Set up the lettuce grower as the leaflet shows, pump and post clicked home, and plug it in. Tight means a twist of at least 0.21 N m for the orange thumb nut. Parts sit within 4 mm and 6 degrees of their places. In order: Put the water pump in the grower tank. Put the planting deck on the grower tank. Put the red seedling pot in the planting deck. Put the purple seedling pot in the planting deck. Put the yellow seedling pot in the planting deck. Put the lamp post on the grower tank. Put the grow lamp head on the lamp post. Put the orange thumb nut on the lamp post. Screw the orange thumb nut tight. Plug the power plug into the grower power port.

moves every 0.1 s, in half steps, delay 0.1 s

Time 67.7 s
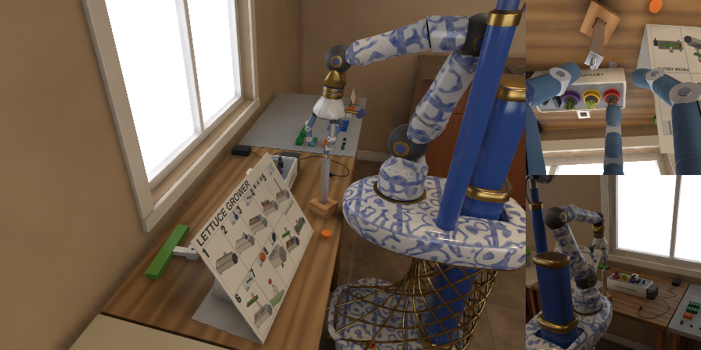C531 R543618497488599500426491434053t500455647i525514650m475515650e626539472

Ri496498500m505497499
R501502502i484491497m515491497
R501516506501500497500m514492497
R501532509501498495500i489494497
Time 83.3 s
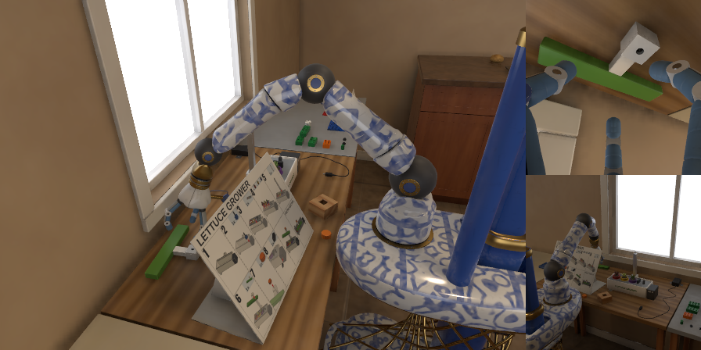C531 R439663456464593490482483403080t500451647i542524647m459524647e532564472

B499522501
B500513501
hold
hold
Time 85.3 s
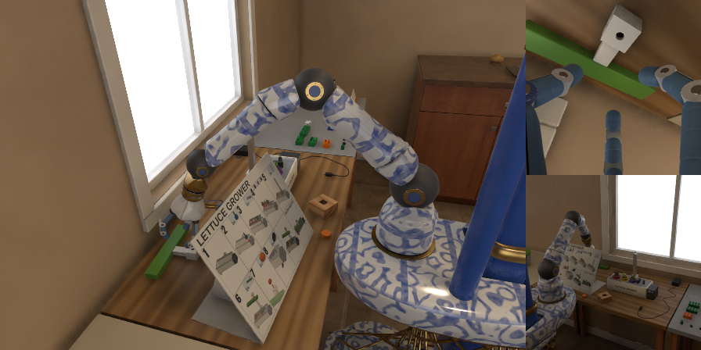C531 R437663449464593503479494402057t500459647i530517647m471517648e529561454

Rm512493499
hold
Rm503498499
hold
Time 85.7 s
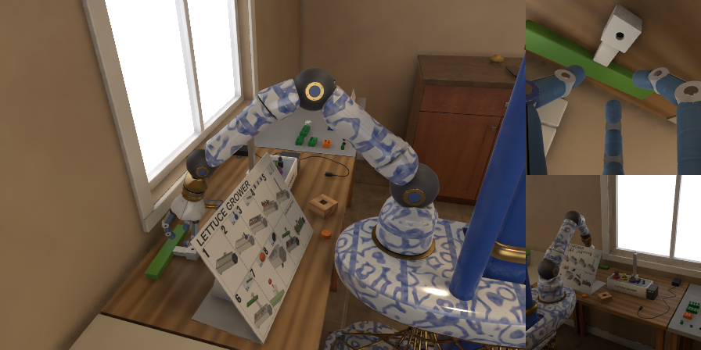C531 R437663449464593503479494402044t500460647i526515647m483510647e529561454

hold
R500508500499500491500
R497522499498500480500
R492542502498500464500
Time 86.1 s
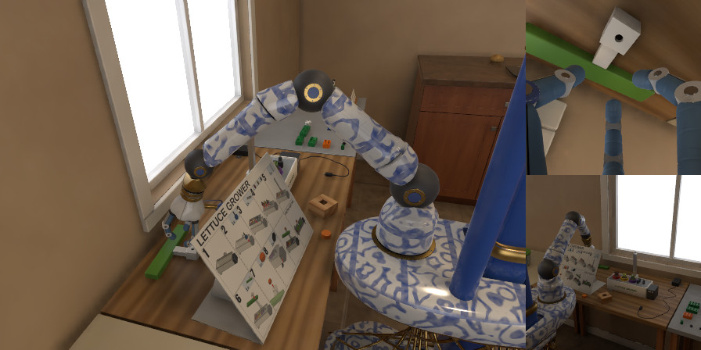C531 R437664449468595502478495402044t500460647i526515647m483510647e528562454

R491554501497502455500
R493558500497502460500
R497550499497500471500
R500534500498500485500
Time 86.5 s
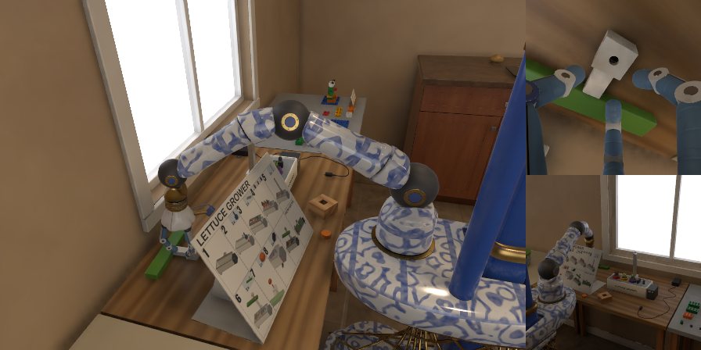C531 R436675449496600501477499403043t500460647i526515647m483510647e516580454

R500520500
R500508500
hold
hold
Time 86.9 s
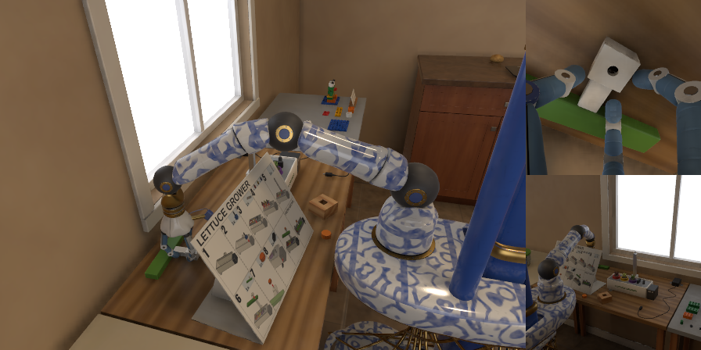C531 R436679449500600500477500403043t500460647i526515647m483510647e512587454

R498498501500498500500
R495500503
hold
hold
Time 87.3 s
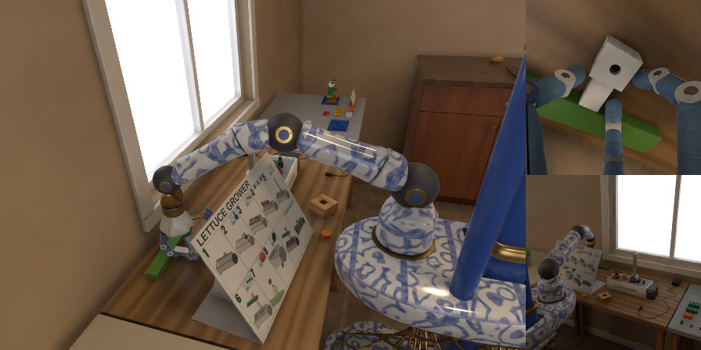C531 R436679449500600500478500402043t500460647i526515647m483510647e512587454

R500498500
hold
Rt500511500i492495500m507496500
Rt500508504i493496502
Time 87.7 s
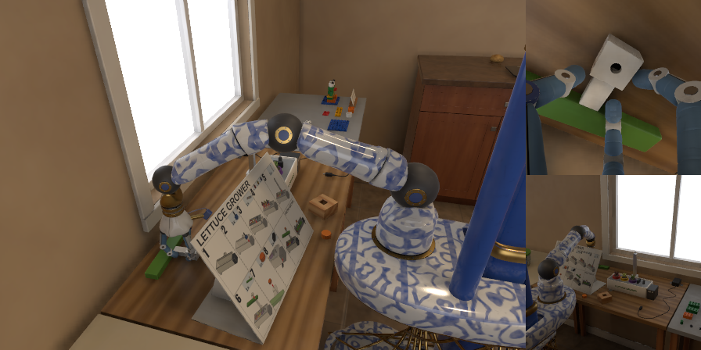C531 R436679449500600500478500402043t500461647i526515647m484510647e512588454

Rt500508503i493496501m507496500
Rt500510502i493496501m505497499
Rt500513500i492495500m505497499
Rt500513500i493495500m507495498
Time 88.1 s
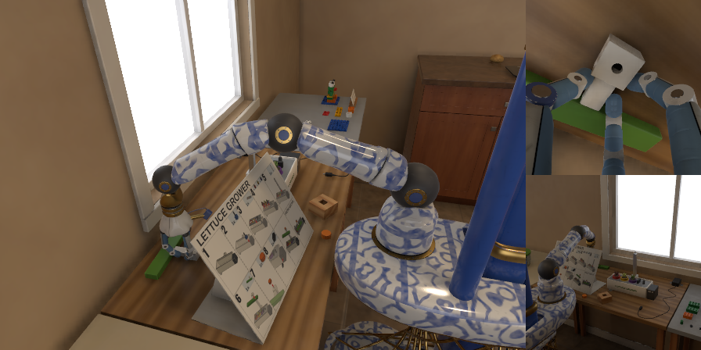C531 R436679449500600500478500402026t500470651i518512649m490507647e512588454

Rt500516498i494494500m508493498
Rt500516497i494491499m508490497
Ri494489498m509487494
Rm509484492
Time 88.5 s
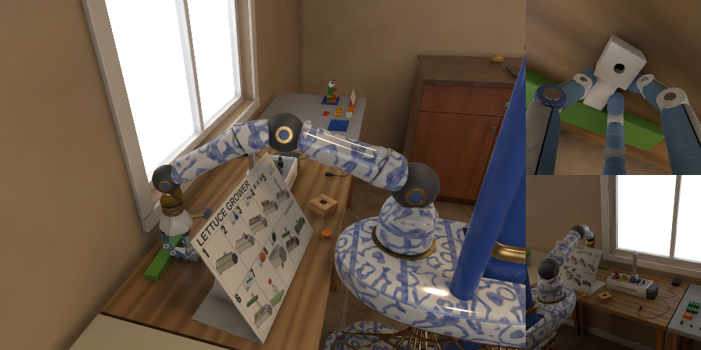C531 R436678449500600500478500402024t500473653i517513652m492508649e512587454

Rm506484493
hold
hold
R500502500
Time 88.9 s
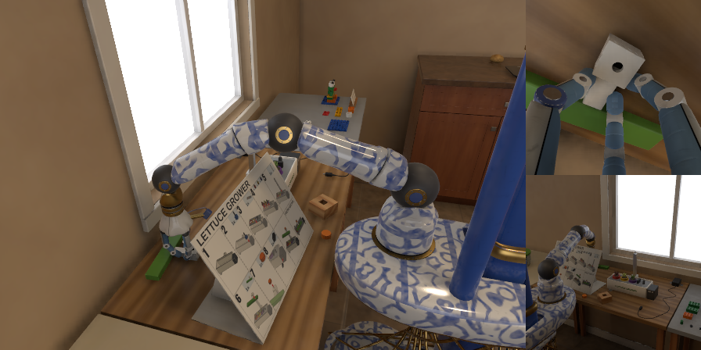C531 R436678449500600500478500402023t500472653i517511652m492506649e512587453

R500494500
R502476499498504501500
R503452498499514503500
R512422497500534507500
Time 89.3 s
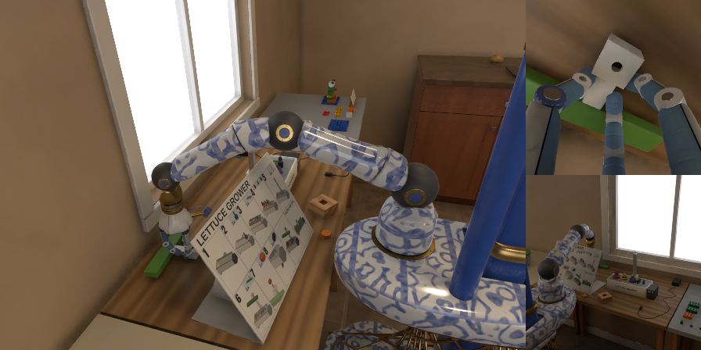C531 R436675449500600500476500403023t500471654i517511652m492506649e512586454

R519398493499554510500
R522386494497564511500
R522386494497566511500
R522388494495566512500
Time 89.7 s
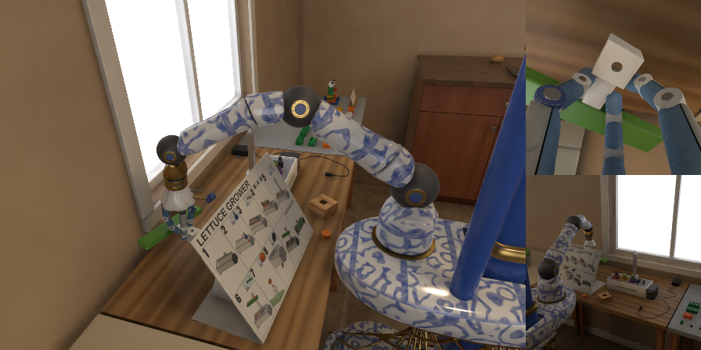C531 R440654448493600500441496420023t500471654i516511652m492506649e521571452

R524388493493566511500
R524388493491566512500
R521390492491564512500
R521388492490564510500
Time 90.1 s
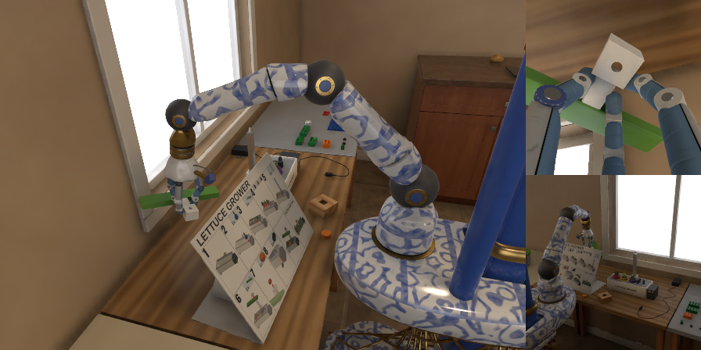C531 R445627446483598501409484463023t500471654i516511652m492505649e536553446

R522390494488564511500
R522392494488564511500
R526396497485564511500
R531406505484564509500
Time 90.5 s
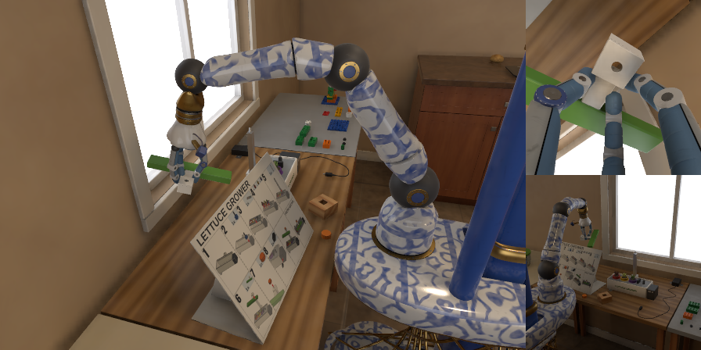C531 R449607445476597501403476504023t500471654i516511652m492505649e544547443

R538418517486564508500
R545434529485564506500
R554450541486564504500
R562466554485564502500
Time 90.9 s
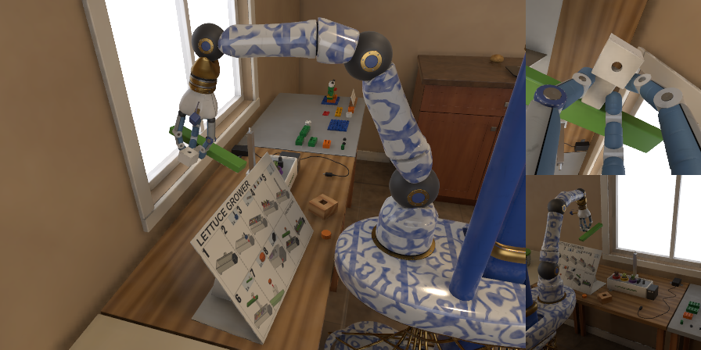C531 R457591450471596503418474550023t500471654i516511652m492505649e554541442

R569478564487564501500
R573488571488564500500
R576496576487564498500
R566508577488564495500
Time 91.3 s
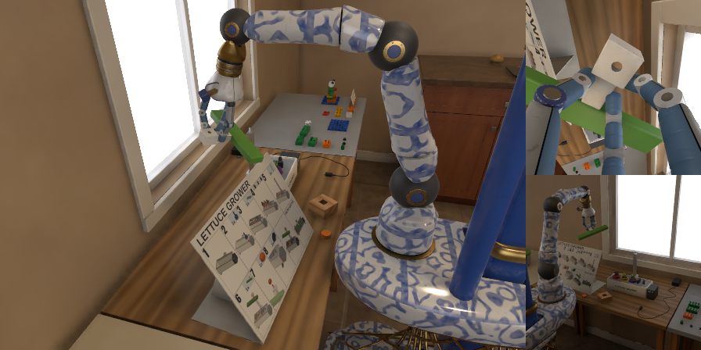C531 R472587464473596506451481585023t500471654i516511652m492505649e566537442

R550518575486564492500
R522536570485564486500
R498552568483562480500
R477562560484558477500
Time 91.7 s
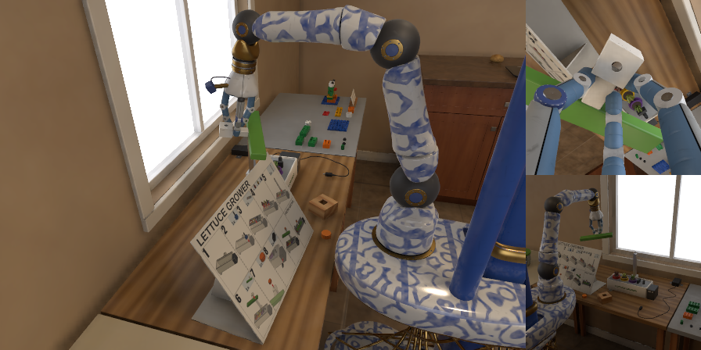C531 R480593480483598506494493600023t500471654i516511652m492505649e567536444

R471560549487550478500
R478544534493536483500
R486528520497522490500
R496512509500510496500
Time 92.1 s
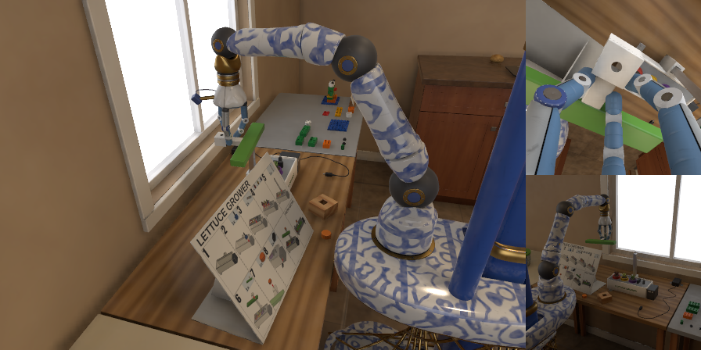C531 R476604489499600500526500596023t500471654i516511652m492505649e550544451

hold
R500498500
hold
hold
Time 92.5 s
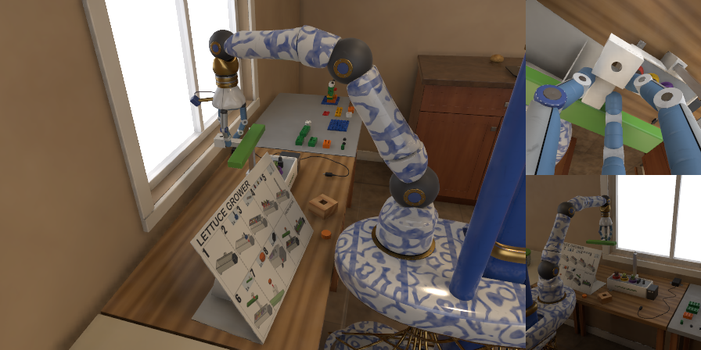C531 R475605489500600500529500596023t500471654i516511652m492505649e547546452

B500495500
B500486499
B500475499
B500465499
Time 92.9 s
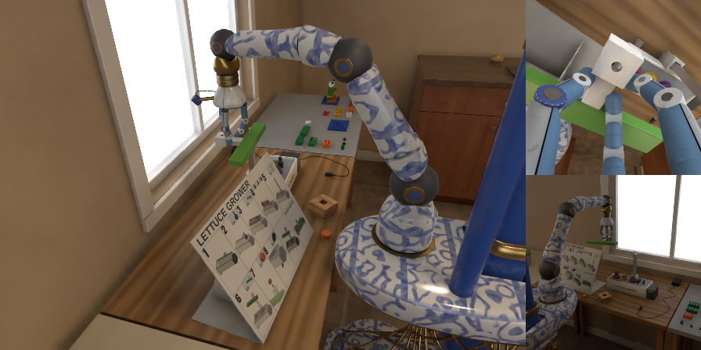C531 R476605493500600501529499596023t500471654i516511652m492505649e548546454

B499457499
B499451498
B499447497
B499444497
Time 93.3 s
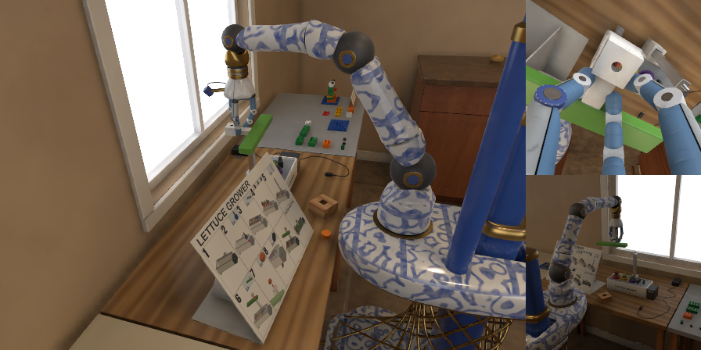C531 R482605512500600501529500596023t500471654i516511652m492505649e553546471

B499442498
B500444498
B500448498
B499453498
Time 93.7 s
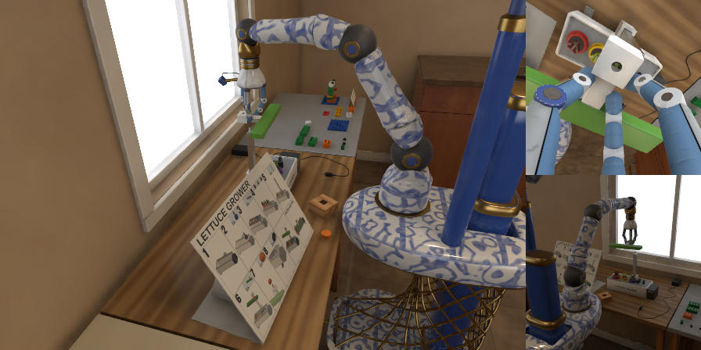C531 R491605538500600500530500595023t500471654i516511652m492505649e562546500

B499459499
B500468499
B500477499
B500488499
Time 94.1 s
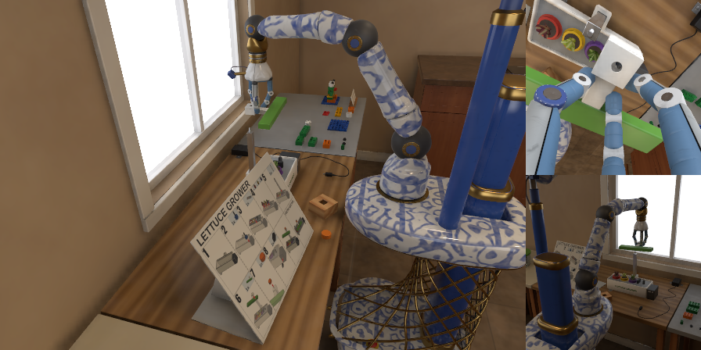C531 R495605552500600500530500595023t500471654i516511652m492505649e566546512

hold
hold
hold
hold
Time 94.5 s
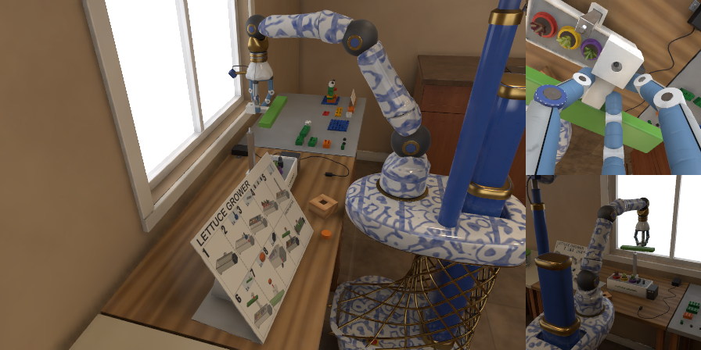C531 R496605553500600500530500595023t500471654i516511652m492505649e567546515

R495514503
R488530503500498500500
R486536504499496498500
R488532503
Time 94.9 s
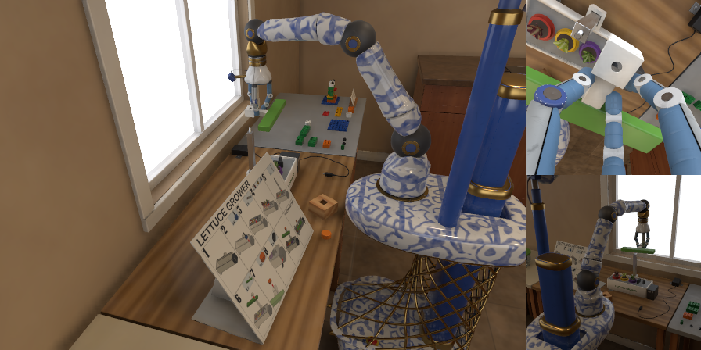C531 R494609554500600500529500596023t500471654i516511652m492505649e566547515

R492520502500498500500
hold
R500498500
hold
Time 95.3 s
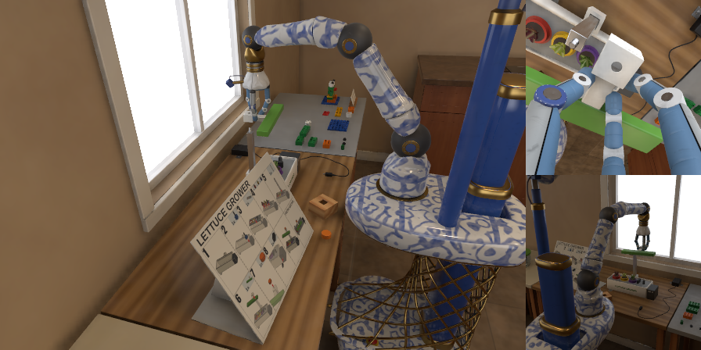C531 R493613554500600500528500596023t500471654i516511652m492505649e564548516

hold
R501498495
R501498490497500499500
R500498481495502499500
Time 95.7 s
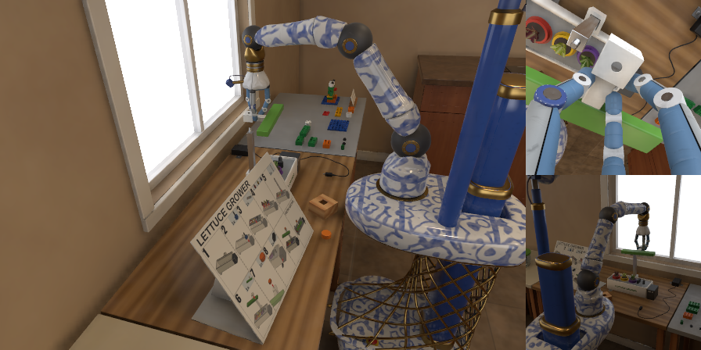C531 R493613553500600500528500596023t500471654i516511652m492505649e564548515

R501500471493502500500
R502500461492502498500
R502500457492502498500
R500508465492502498500
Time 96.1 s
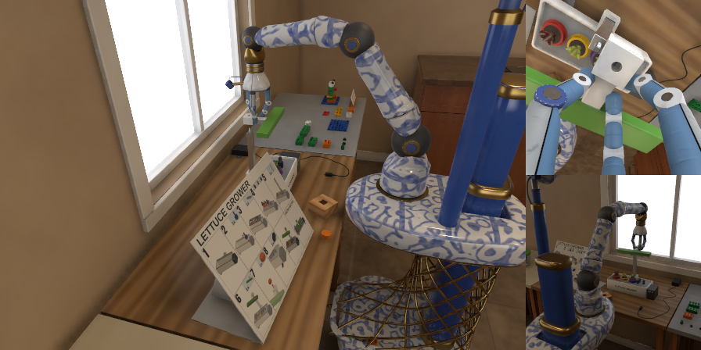C531 R493613547501600495530504595023t500471654i516511652m492505649e565547514

R502516476
R500520488
R500516496
R500508500
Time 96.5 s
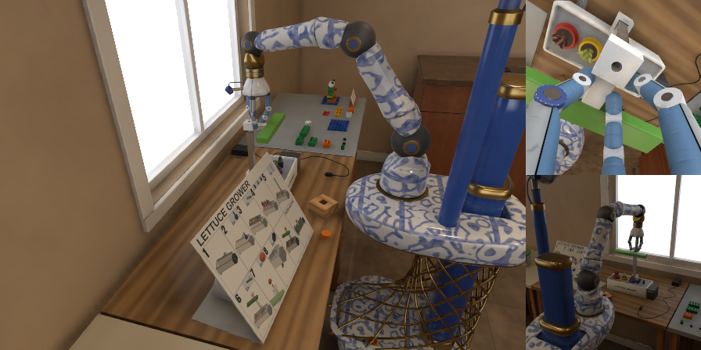C531 R493616542502600492530507595023t500471654i516511652m492505649e565547513

hold
hold
R502506499497500499500
R502512499
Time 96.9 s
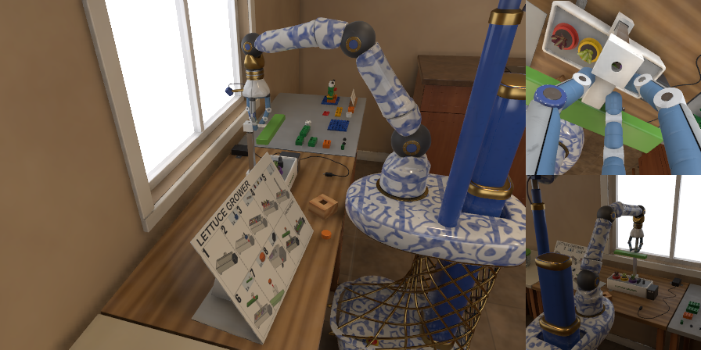C531 R493617542502600492530507595023t500471654i516511652m492505649e565547513

R501514502
R501512502
R501510502
R500508500
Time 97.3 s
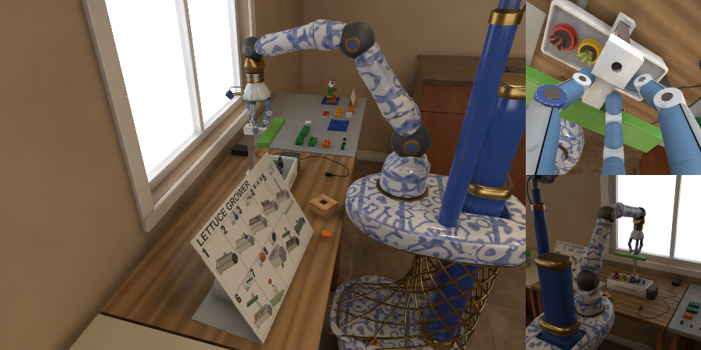C531 R493620542502600491530508595023t500471654i516511652m492505649e565547513

R500506500
hold
hold
hold
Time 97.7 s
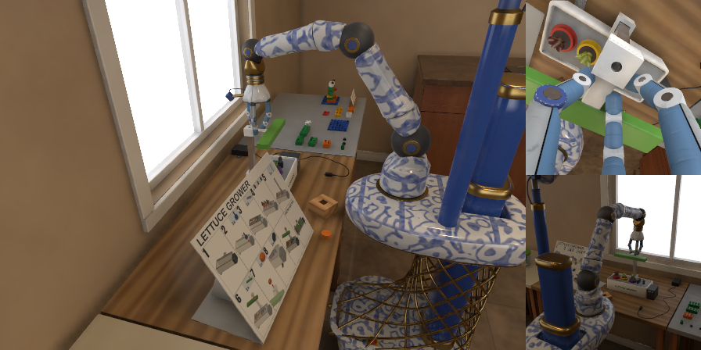C531 R493621542502600491530508595023t500471654i516511652m492505649e565547513

R500502500
R500506500
R500512500
R500516500
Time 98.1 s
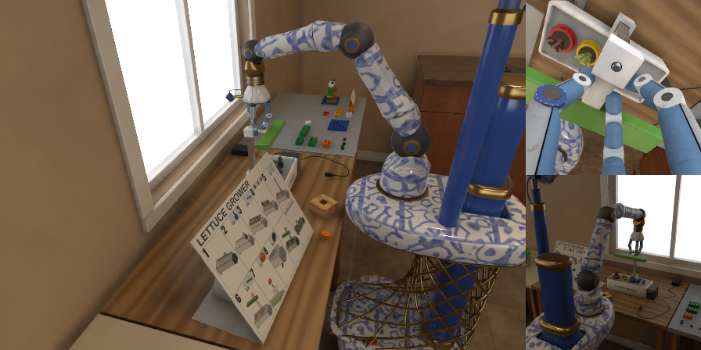C531 R493623542502600491530508595023t500471654i516511652m492505649e565547513

R500514500
R500508500
R500504500
hold
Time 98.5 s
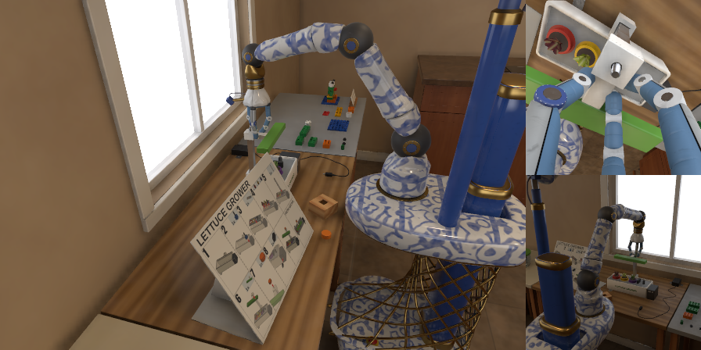C531 R493625542502600491530508595023t500471654i516511652m492505649e564548514

hold
Rt500498499i505503500m496502500
Rt500492497i508504500m493504500
Rt500492497i507504499m493504500
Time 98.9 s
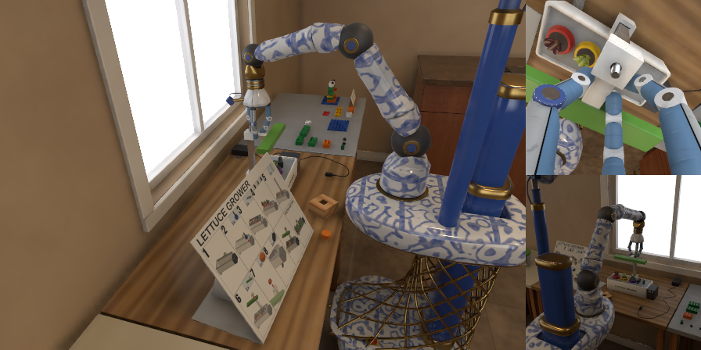C531 R493625542502600491530508595026t500469653i517512651m490506649e564548514

Rt500492497i506502500m493504500
Rt500488497i501500498m498501499
Rt500495498i500499498m500499499
Rt500501498i500500498
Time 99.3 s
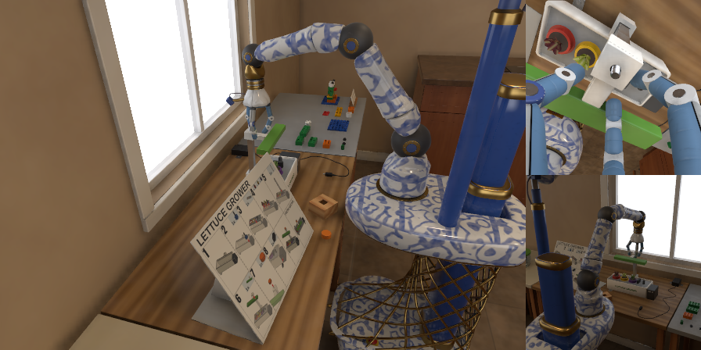C531 R493625542502600491530508595043t500457649i523514650m484510648e564548514

Rt500505498i500500497m501499499
hold
Rt500502499
Rt500501500
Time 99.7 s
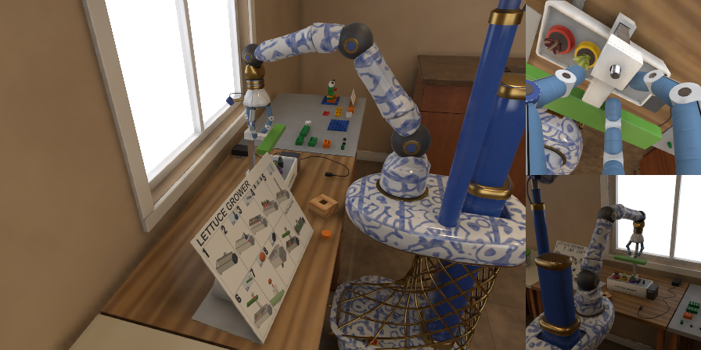C531 R493625542502600491530508595038t500461647i522513647m485508647e564548514

Rt500501500
hold
R500494500
R500488500
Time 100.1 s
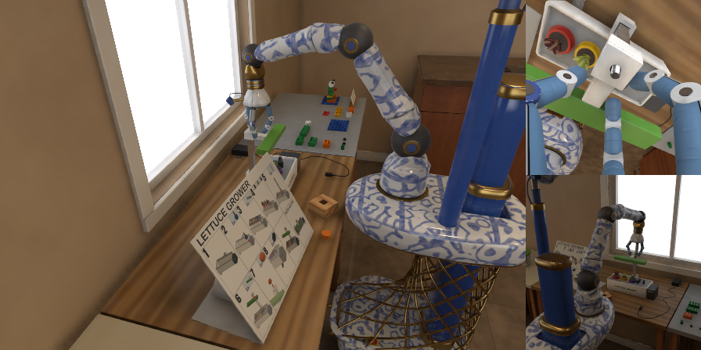C531 R493625542502600491530508595038t500462647i522513647m485508647e564548514

R500476500
R500464500500498500500
R502450499500486500500
R506444491499470503500
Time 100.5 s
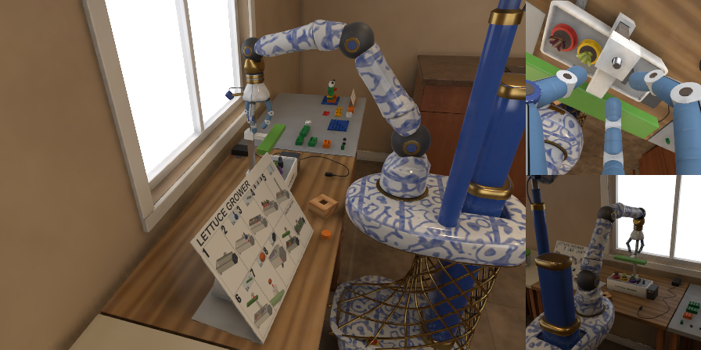C531 R493619542502600491529508595038t500462647i522513647m485508647e565547513

R525460464501450509500
R543480436501436513500
R555492420502430515500
R556498419502428515500
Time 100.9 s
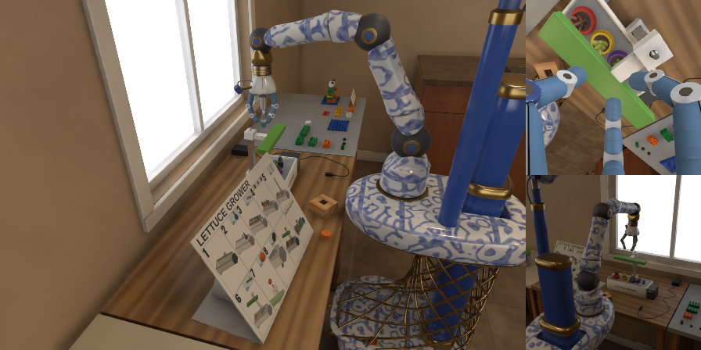C531 R500612533498600492490508599038t500462647i522514647m485508647e574542510

R555500417504428514500
R557498416507428515500
R557498416507428515500
R557498416508430514500
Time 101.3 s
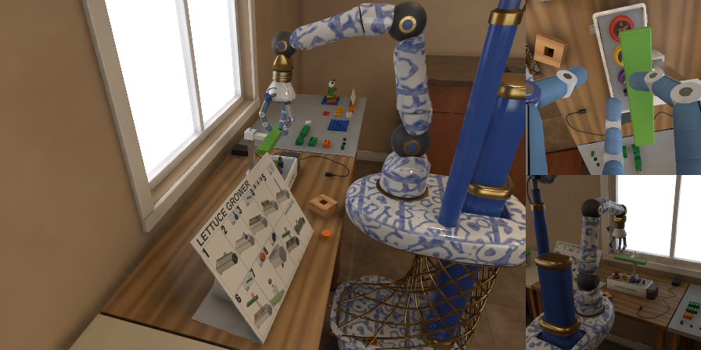C531 R512612515489599494440499580038t500462647i522514647m485508647e593535502

R555498417510430513500
R555500417510430513500
R553504421512430512500
R550512425513430511500
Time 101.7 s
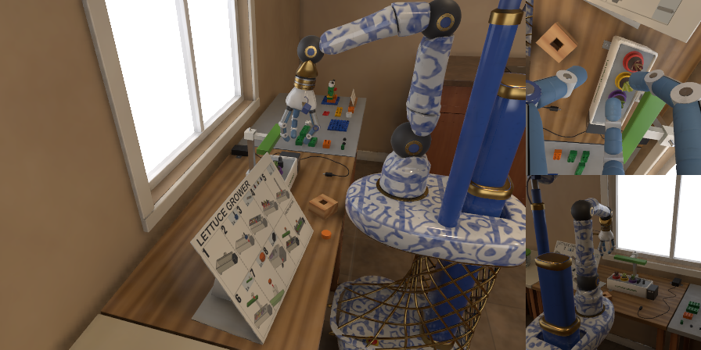C531 R524612498482598494409486539038t500462647i522514647m485508647e612533497

R545524431514428508500
R540536438514430503500
R533550447516430500500
R529562455515430498500
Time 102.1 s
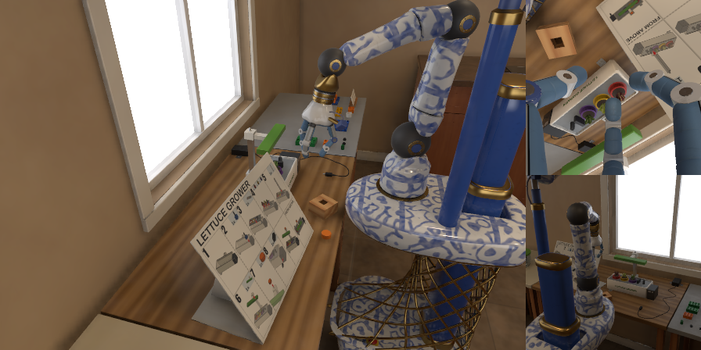C531 R533619484479598495403479487038t500462647i522514647m485508647e623534496

R524574462513430494500
R518584468513430490500
R516590472512428488500
R516590472512428488500
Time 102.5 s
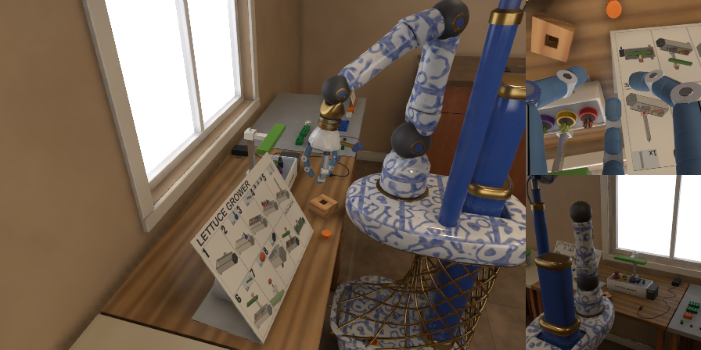C531 R538635476486599497423487438038t500462647i522514647m485508647e617534497

R517592474510430489500
R517592474507430489500
R516582476505436490500
R514568480504446491500
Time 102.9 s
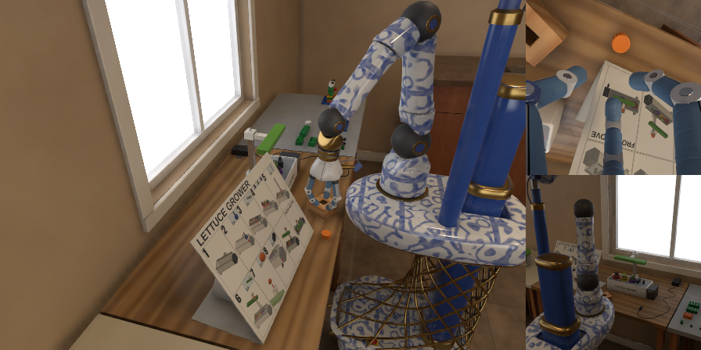C531 R542655471496600499463498407038t500462647i522514647m485508647e599534495

R510546485501462495500
R505528490501476497500
R503514498
R500504500
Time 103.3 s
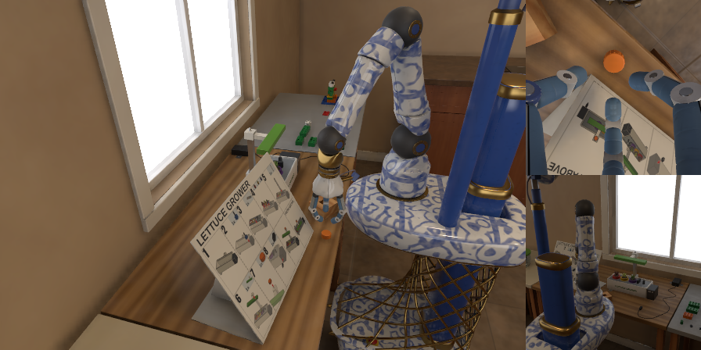C531 R544664468500600501488501401038t500462647i522514647m485508647e587536492

hold
hold
hold
R501508502t500509500i503501500m490506500
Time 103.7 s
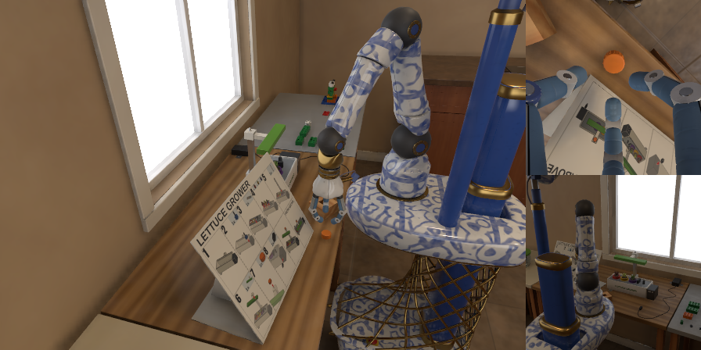C531 R544664468500600500488500401038t500462647i522514647m485508647e586537492

R504520502
R507538503
R509550504
R507554503
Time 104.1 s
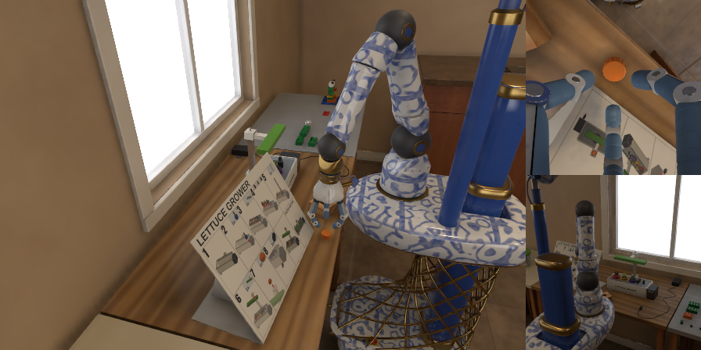C531 R545670469500600500488500401041t500471647i525514647m476514647e583538491

R503548501
R503534501
R503518501
R500508500
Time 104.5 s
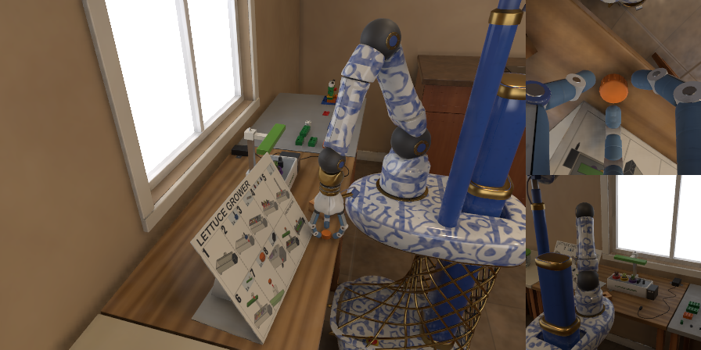C531 R546679469500600500488500401042t500471647i525515647m475514647e573542487

hold
hold
hold
Rt500506500i495497500m505497500
